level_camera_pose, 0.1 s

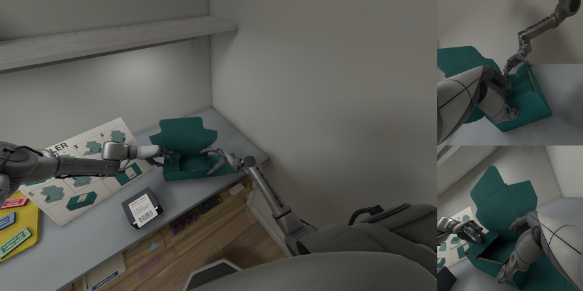R -64 649 480, -92 35 -19, -27 -22 94, 99, tips 9 -9 133, 25 107 135, 9 107 136, -3 113 128. L -259 647 473, 40 91 13, -87 42 -26, 34, tips 14 -25 134, 26 -76 136, 7 -75 135, -11 -44 71. Base. Head -19 48. Camera 722, 0 74 67, 100 0 0
R484662370408535481473478594099t500500500i500500500m500500500r500500500 L435662368540591513413542474034t500500500i500500500m500500500r500500500 B500500500 E500500

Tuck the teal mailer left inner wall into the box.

R484665370408534479473484595096t500504501m497501500r492490503 L436666369529595507407530479030t500496499i500502500r499500500
